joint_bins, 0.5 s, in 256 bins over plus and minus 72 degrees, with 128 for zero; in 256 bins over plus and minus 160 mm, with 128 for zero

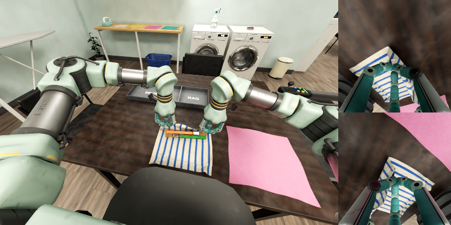R joints 84 27 -82 101 -134 118 34, 490 -96 83, 0 0 -100, -100 -1 0, 0, tips 0 -3 146, 2 8 145, -11 7 143. L joints 98 29 -102 102 -114 96 44, 490 112 83, 0 0 -100, 100 1 0, 4, tips 0 4 147, 9 -8 146, -12 -7 143. Torso joints 243. Base. Camera 107 17 537, 70 14 -70, 20 -98 0

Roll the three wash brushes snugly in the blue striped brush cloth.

128 128 128 128 128 128 128 0 128 128 128 128 128 128 128 128 128 128 128 128 128 129 128 128 0 128 128 128 128 128 128 128 128 128 128 128 128 128
